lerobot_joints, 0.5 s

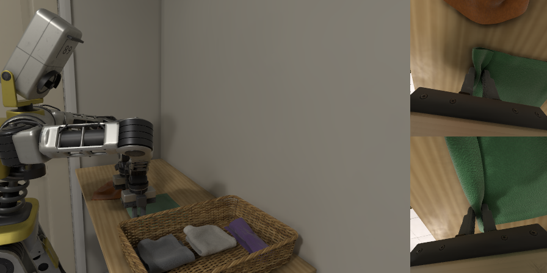R joints 100 30 -127 113 -95 57 -11, 369 -120 18, 0 0 -100, 100 6 0, 16. L joints 79 24 -102 108 75 -78 0, 360 45 19, 0 0 -100, 100 6 0, 17. Torso joints 446. Base. Camera 181 -1028 532, 43 88 -21, 90 -43 4
{"right_j1.pos": 99.9, "right_j2.pos": 29.9, "right_j3.pos": -126.8, "right_j4.pos": 113.2, "right_j5.pos": -95.0, "right_j6.pos": 57.3, "right_j7.pos": -11.4, "right_grip.pos": 14, "left_j1.pos": 79.2, "left_j2.pos": 23.8, "left_j3.pos": -101.8, "left_j4.pos": 107.9, "left_j5.pos": 75.3, "left_j6.pos": -78.0, "left_j7.pos": 0.4, "left_grip.pos": 16, "t1.pos": 445.7, "forward.pos": 0.0, "left.pos": 0.0, "turn_left.pos": 0.0}

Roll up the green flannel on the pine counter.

{"right_j1.pos": 100.0, "right_j2.pos": 30.3, "right_j3.pos": -127.0, "right_j4.pos": 115.1, "right_j5.pos": -96.2, "right_j6.pos": 57.4, "right_j7.pos": -9.6, "right_grip.pos": 9, "left_j1.pos": 79.0, "left_j2.pos": 24.0, "left_j3.pos": -101.9, "left_j4.pos": 109.6, "left_j5.pos": 74.7, "left_j6.pos": -78.2, "left_j7.pos": 1.8, "left_grip.pos": 9, "t1.pos": 445.7, "forward.pos": 0.0, "left.pos": 0.0, "turn_left.pos": 0.0}
